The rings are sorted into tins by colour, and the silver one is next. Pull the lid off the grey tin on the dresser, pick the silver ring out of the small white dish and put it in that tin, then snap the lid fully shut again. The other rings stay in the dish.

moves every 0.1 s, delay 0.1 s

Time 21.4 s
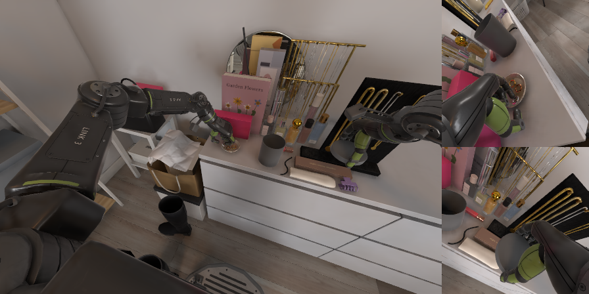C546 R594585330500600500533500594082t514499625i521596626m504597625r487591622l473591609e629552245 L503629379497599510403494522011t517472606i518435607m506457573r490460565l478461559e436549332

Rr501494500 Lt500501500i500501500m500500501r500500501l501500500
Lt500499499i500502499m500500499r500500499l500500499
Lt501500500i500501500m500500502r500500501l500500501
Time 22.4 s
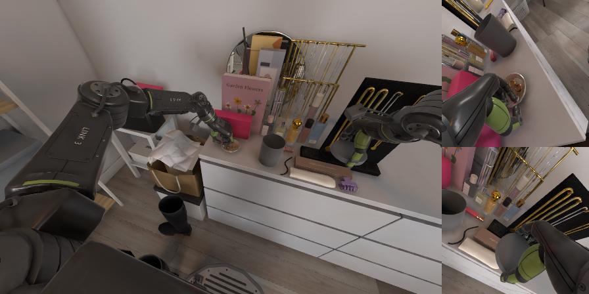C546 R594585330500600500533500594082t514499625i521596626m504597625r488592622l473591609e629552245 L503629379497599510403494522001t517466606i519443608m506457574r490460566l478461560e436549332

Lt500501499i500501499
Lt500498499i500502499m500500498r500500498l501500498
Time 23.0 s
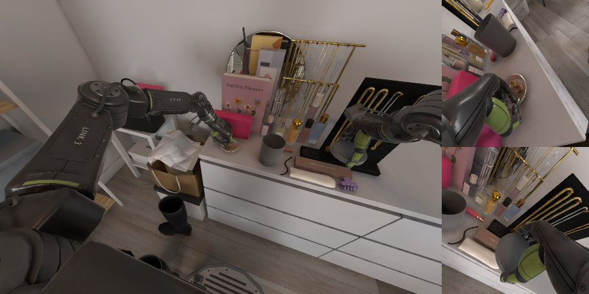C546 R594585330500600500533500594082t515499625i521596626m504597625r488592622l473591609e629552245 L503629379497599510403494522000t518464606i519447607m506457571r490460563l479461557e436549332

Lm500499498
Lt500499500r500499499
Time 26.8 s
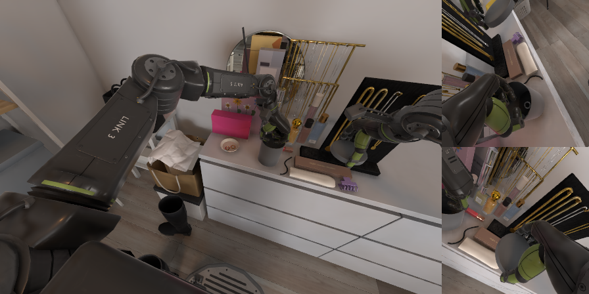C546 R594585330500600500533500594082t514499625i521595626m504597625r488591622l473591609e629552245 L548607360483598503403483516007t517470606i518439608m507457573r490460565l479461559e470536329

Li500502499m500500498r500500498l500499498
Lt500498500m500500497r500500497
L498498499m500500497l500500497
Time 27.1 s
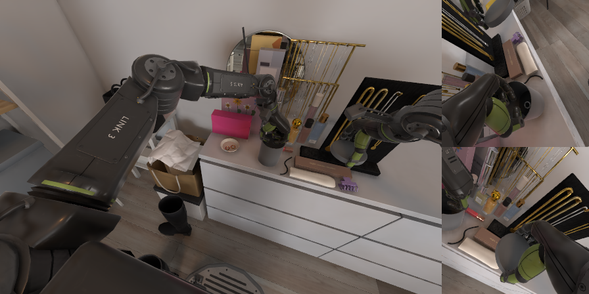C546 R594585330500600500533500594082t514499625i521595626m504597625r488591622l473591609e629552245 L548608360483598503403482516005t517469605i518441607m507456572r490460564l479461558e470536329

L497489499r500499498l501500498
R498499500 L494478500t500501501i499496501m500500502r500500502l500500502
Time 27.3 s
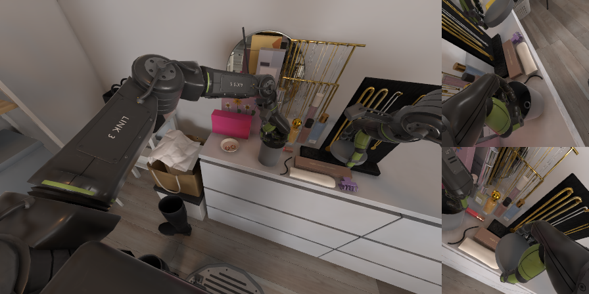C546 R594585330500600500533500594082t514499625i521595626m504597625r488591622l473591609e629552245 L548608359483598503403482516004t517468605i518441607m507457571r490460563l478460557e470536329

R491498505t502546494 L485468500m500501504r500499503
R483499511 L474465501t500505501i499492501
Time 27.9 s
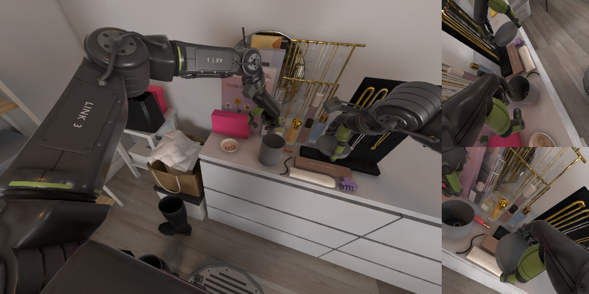C546 R584585338500600500533500594082t515499625i521595626m504597625r488591622l473591609e624551256 L534590361483599504403483516013t517473607i517433608m507457574r490459565l478460559e455525328

R467501522 L453490503t499506500i499494500
R467501522 L453492503t500505500i500495500
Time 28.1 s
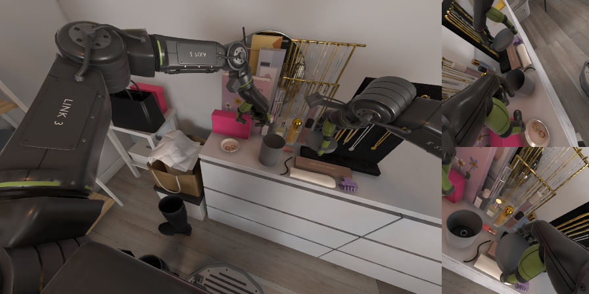C546 R577586343500600500533500594082t515499625i521595626m504597625r488591622l473591609e619551263 L524588362483599503403483516018t517476607i517430608m507457574r490460566l479460559e446523327

R467502522 L453495503t499506501i499494500
R467503522 L455497504t499505501i499495500
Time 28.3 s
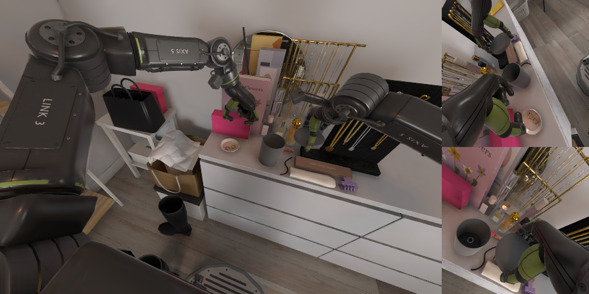C546 R570586348500600500533500594082t515499625i521595626m504597625r488591622l473591609e614551270 L514586363483599503403483516023t516480607i516426608m507457574r490460566l479461560e437523326

R467504521 L464498503t499506504i499493505
R468505518 L476498501
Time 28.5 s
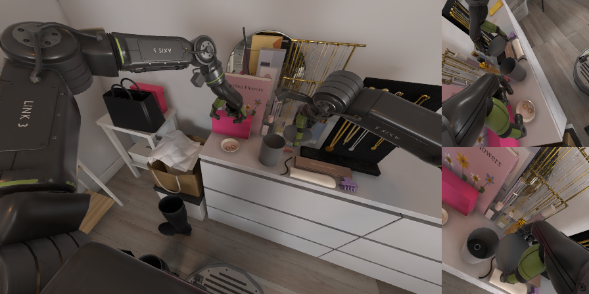C546 R563587354500600500533500594082t515499625i521595626m504597625r488591622l473591609e608551276 L504586364483599503403483516028t516483607i516423608m507457574r490460566l479461560e429524324

R475506512 L488499499t500503504
R483506507
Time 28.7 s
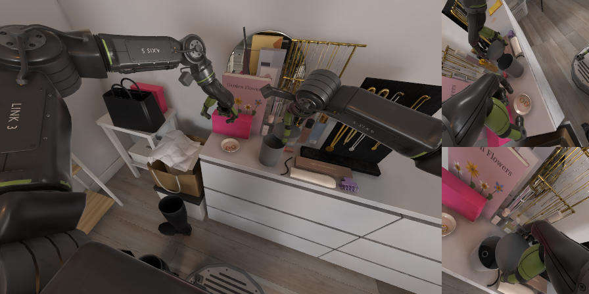C546 R556588358500600500533500594082t515499625i521595626m504597625r488591622l473591609e603551281 L498585364483599503403483516034t515486610i515418612m507457574r490460566l479461560e426524323

R492503503 L501498499
Rt502545495i500473500m500484500r500494500
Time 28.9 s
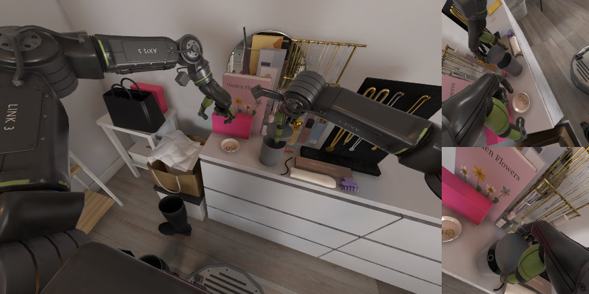C546 R552590360500600500533500594082t515499625i521595626m504597625r488591622l473591609e599551283 L497586364483599503403483516035t515488612i515418613m507457574r490460566l479461560e425524323

hold
hold
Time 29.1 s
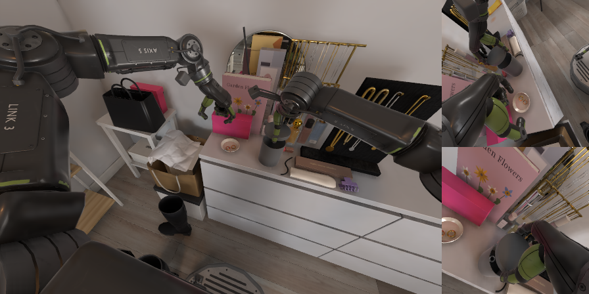C546 R551590360500600500533500594082t515499625i521595626m504597625r488591622l473591609e598551284 L497585364483599503403483516035t516488612i515418613m507457574r490460566l479461560e425524323

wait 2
R502499498
L502499498
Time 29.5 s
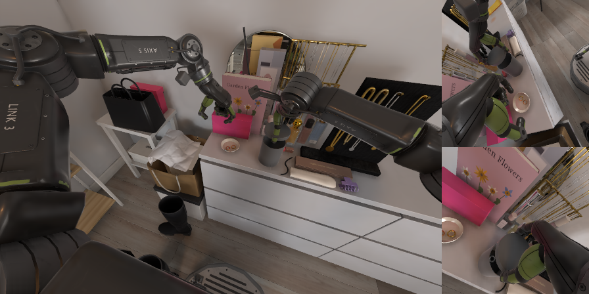C546 R551590360500600500533500594082t515499625i521595626m504597626r487591622l473591609e598551284 L497585364483599503403483516035t516488612i515418613m507457574r490460566l479461560e425524323

hold
hold
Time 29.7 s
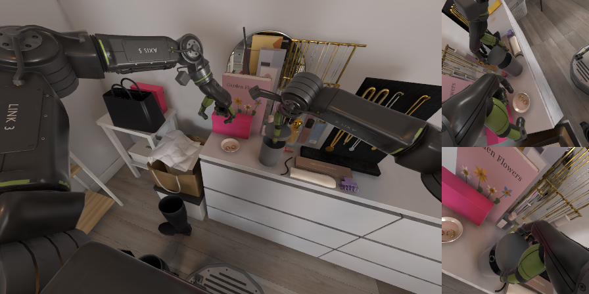C546 R552590360500600500533500594082t515499625i521595626m504597626r487591622l473591609e599552283 L497585364483599503403483516035t516488612i515418613m507457574r490460566l479461560e425524323

hold
R500508497
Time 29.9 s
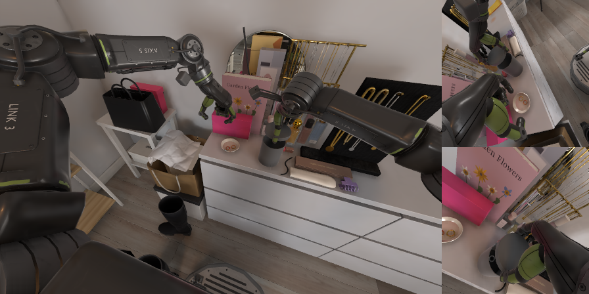C546 R552590360500600500533500594082t515499625i521595626m504597626r487591622l473591609e599552283 L497585364483599503403483516035t516488612i515418613m507457574r490460566l479461560e425524323

R499517496
R499520497
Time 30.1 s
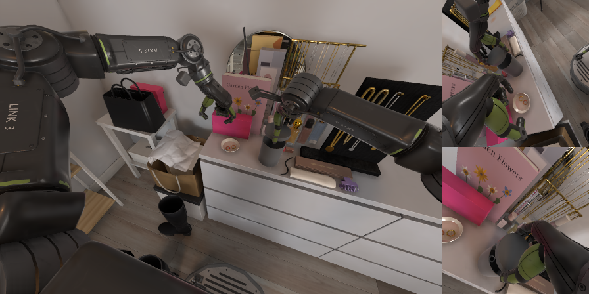C546 R552592360500600500533500594082t515499625i521595626m504597626r487591622l473591609e599552283 L498585364483599503403483516035t516488612i515418613m507457574r490460566l479461560e425524323

R499516498
R500512498
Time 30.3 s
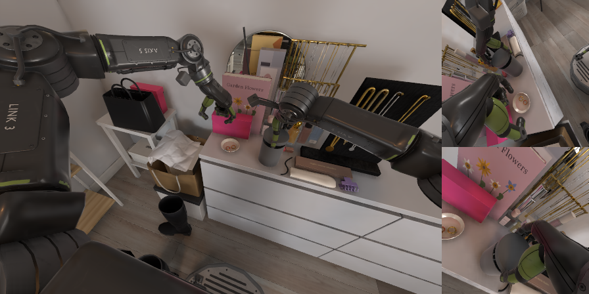C546 R551596359500600500533500594082t515499625i521595626m504597626r487591622l473591609e599555283 L498585364483599503403483516035t516488612i515418613m507457574r490460566l479461560e425524323

R501509499
R501506499
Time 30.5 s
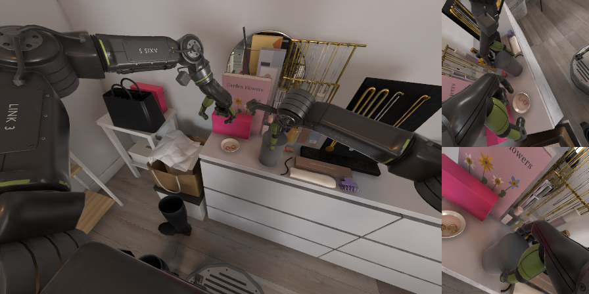C546 R551600359500600500533500594082t515499625i521595626m504597626r487591622l473591609e599556283 L498585364483599503403483516035t516488612i515418613m507457574r490460566l479461560e425524323

R500504499
R500504498
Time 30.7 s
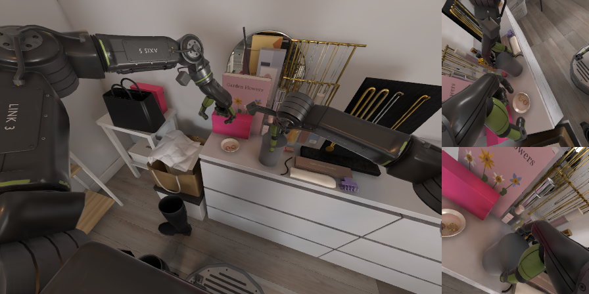C546 R551601359500600500533500594082t515499625i521595626m504597626r487591622l473591609e599557283 L498585364483599503403483516035t516488612i515418613m507457574r490460566l479461560e425524323

R500505498
R501505499
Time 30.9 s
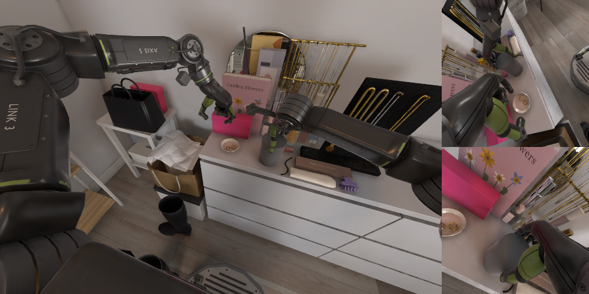C546 R551602359500600500533500594082t515499625i521595626m504597626r487591622l473591609e599557283 L497585364483599503403483516035t516488612i515418613m507457574r490460566l479461560e425524323

R501506499
R501508499
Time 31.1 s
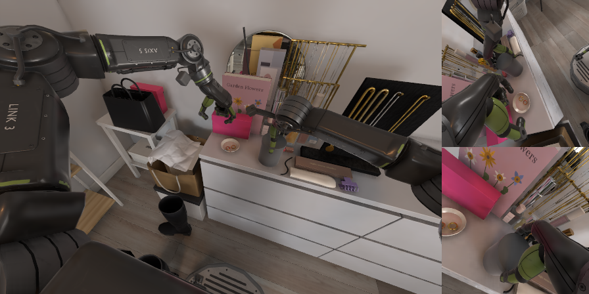C546 R551603360500600501533499594082t515499625i521595626m504597626r487591622l473591609e599558283 L498585364483599503403483516035t516488612i515418613m507457574r490460566l479461560e425524323

R501509499
hold
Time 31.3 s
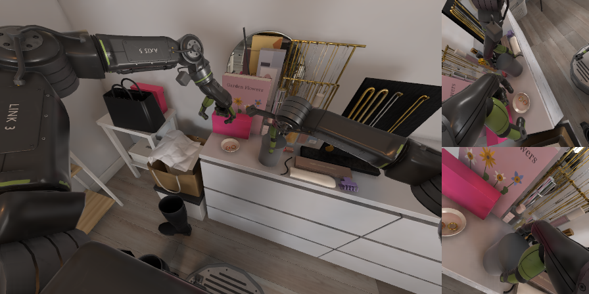C546 R551603360500600501533499594082t515499625i521595626m504597626r487591622l473591609e599558284 L498585364483599503403483516035t516488612i515418613m507457574r490460566l479461560e425524323

hold
R501510498498500500500t501524500i499486501m500492500r501497500l500501500 Lt500505507i499492511
R501511498t500501500i500500501m500500501r500500501l500500501 Lt500515512i500481512
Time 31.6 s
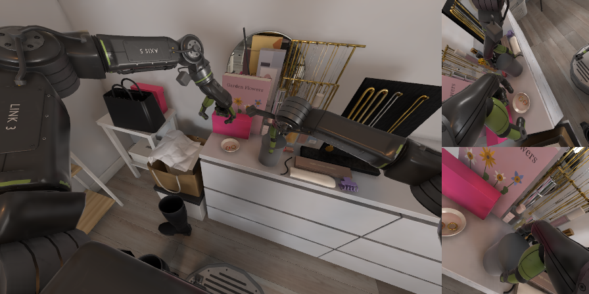C546 R551603360500600501533499594082t515499625i521595626m504596626r487591622l473591609e599558284 L498585365483599503403483516035t516488612i515418613m507457574r490460566l479461560e425524324

R501510498498500501500t500498500i500502500m500502500r500502500l500502499 Lt499523510i500481509
R500506498498500501500t500500501i501500500m500501500r500501500l500501500 Lt501518504
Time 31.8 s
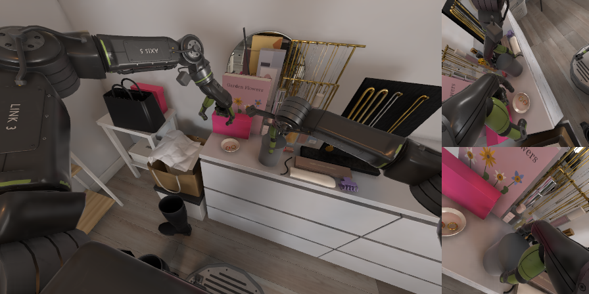C546 R552605360500600500533500594085t515497624i521597626m504597626r487592622l473591609e599559284 L498585365483599503403483516052t516497622i515403624m507457574r490460566l479461560e426524324

R500499498t500499500i500501500m500503499r500502500l500503499 Lt500510500i500495499
R500496497t500501500i500500501 Lt500504499
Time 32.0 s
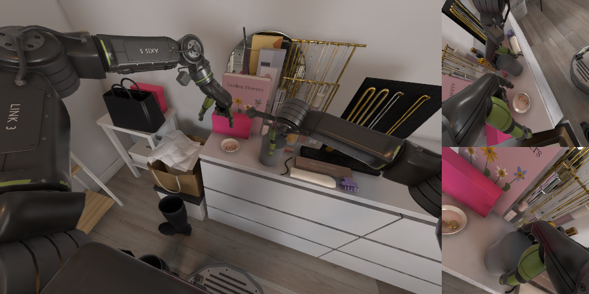C546 R551606360500600499533501594088t515495624i521598625m504598626r487592622l473590609e599559283 L498586364483599503403483516067t515509624i515397624m507457574r490460566l479461560e425524323

R501487497t501493499i500507499m500508500r500513500l499512494
R502476497t501491498i499507498e502493499
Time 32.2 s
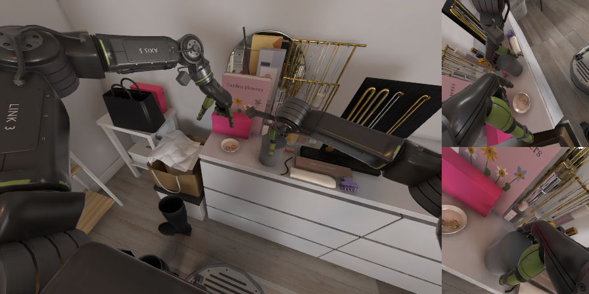C546 R551605359500600499533501594090t515495624i522600625m504599625r487593622l473593608e599559283 L498585364483599503403483516071t516512623i515395624m507457574r490460566l479461560e425524323

R505466493r500511499l499510495
R508461487t500498499i500502499
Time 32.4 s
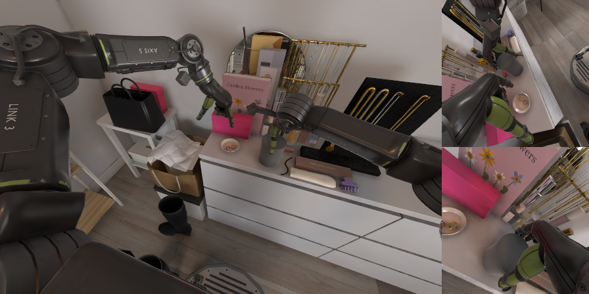C546 R552600359500600499533501594096t515489623i521604625m504605626r487603622l473599605e600557283 L498585364483599503403483516072t515513623i515395624m507457574r490460566l479461560e425524323

R512459480
R515463474t500501501
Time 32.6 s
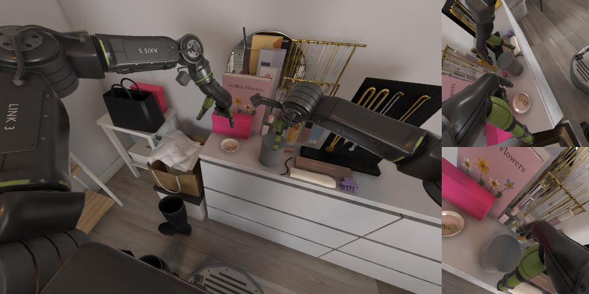C546 R553592356500600499533501594096t516487622i521607624m504606626r487606622l472603603e602553281 L498585364483599503403483516072t515513623i515395624m507457574r490460566l479461560e425524323

R518468470
R519473469
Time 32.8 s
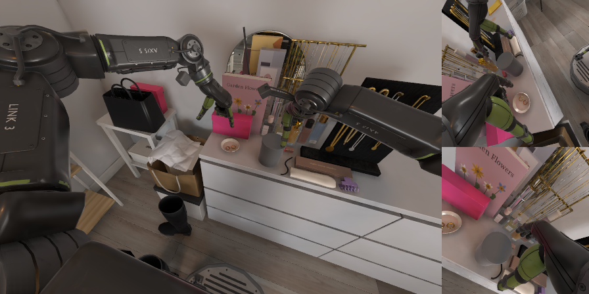C546 R556584351500600499533501594096t515487622i521606624m504606626r487607622l472605602e606549278 L498585364483599503403483516072t515513623i515395624m507457574r490460566l479461560e425524323

R516481474
R511488481
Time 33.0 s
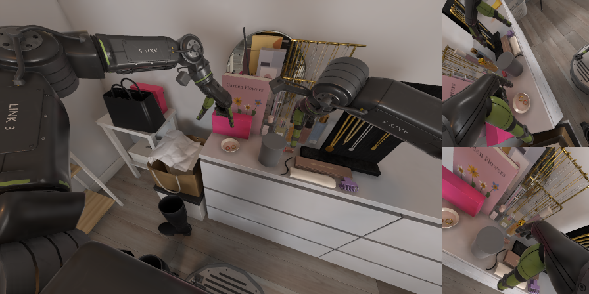C546 R560578344500600500533501594096t515488623i521606624m504606626r487607622l472605602e610546274 L497585364483599503403483516072t515513623i515395624m507457574r490460566l479461560e425524323

R506494489
hold
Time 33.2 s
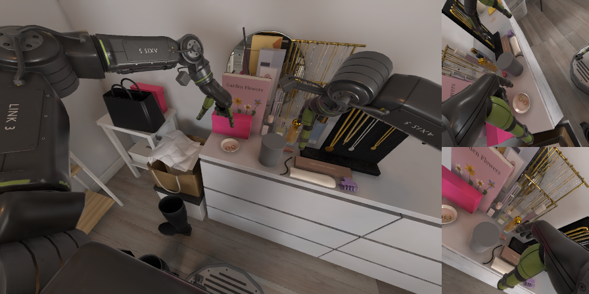C546 R562576340499600499533501594096t515488623i521606624m504606626r487607622l472605602e613545271 L497585364483599503403483516072t515513623i515395624m507457574r490460566l479461560e425524323

hold
hold
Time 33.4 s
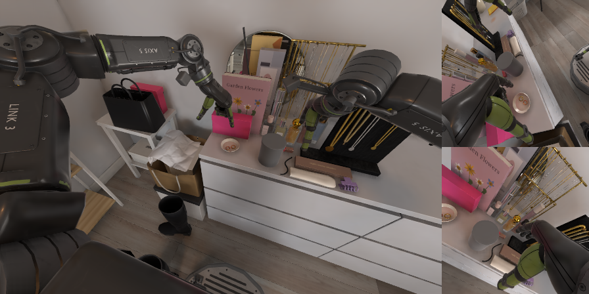C546 R563575339499600499533501594096t515488623i521606624m504606626r487607622l472605602e614545270 L497585364483599503403483516072t515513623i515395624m507457574r490460566l479461560e425524323

hold
R500499499
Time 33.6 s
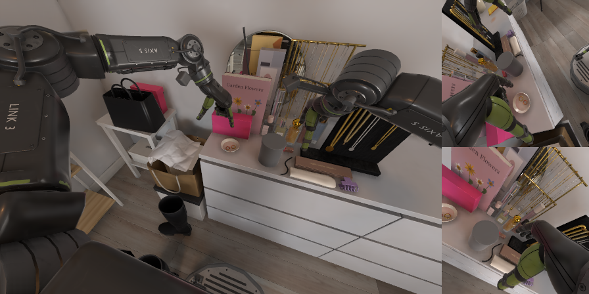C546 R563575339499600499533501594096t515488623i521606624m504606626r487607622l472605602e614545270 L497585364483599503403483516072t515513623i515395624m507457574r490460566l479461560e425524323

hold
hold
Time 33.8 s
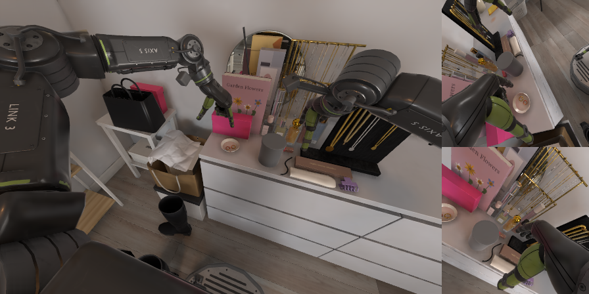C546 R563575339499600499533501594096t515488623i521606624m504606626r487607622l472605602e614545270 L498585364483598503403483516072t515513623i515395624m507457574r490460566l479461560e425524323

hold
hold
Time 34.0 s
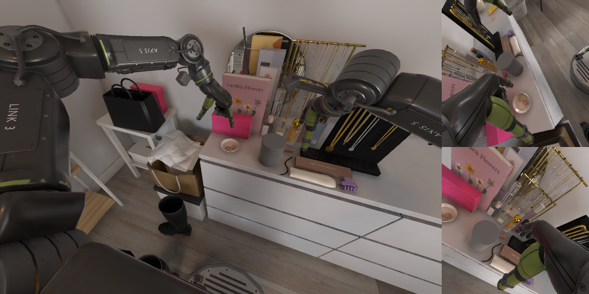C546 R563575339499600499533501594096t515488623i521606624m504606626r487607622l472605602e614545270 L498585364483598503403483516072t515513623i515395624m507457574r490460566l479461560e425524323

hold
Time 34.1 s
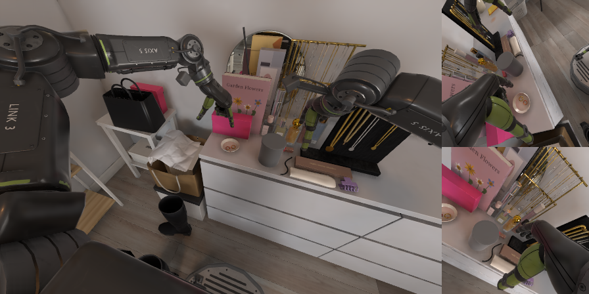C546 R563575339499600499533501594096t515488623i521606624m504606626r487607622l472605602e614545270 L498585364483599503403483516072t515513623i515395624m507457574r490460566l479461560e425524323

hold
hold
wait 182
done
